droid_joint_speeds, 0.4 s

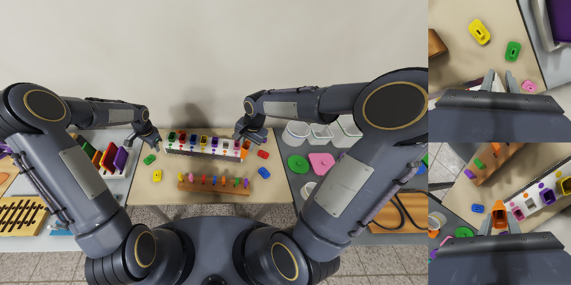R joints -15 27 -1 106 -24 54 70, 432 -139 186, 0 0 -100, 64 77 0, 31. L joints 11 38 4 97 -31 47 -21, 487 273 96, 0 -1 -100, 56 83 -1, 26. Torso joints 524. Base. Camera 46 -1 748, 58 -1 -81, -1 -100 0

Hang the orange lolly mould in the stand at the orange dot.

[-0.05, 0.40, 0.20, -0.64, -0.04, 0.32, -0.58, 0.80, 0.31, 0.16, -0.03, -0.01, -0.12, -0.24, -0.46, 0.76, 0.000, 0.000, 0.000, 0.000]
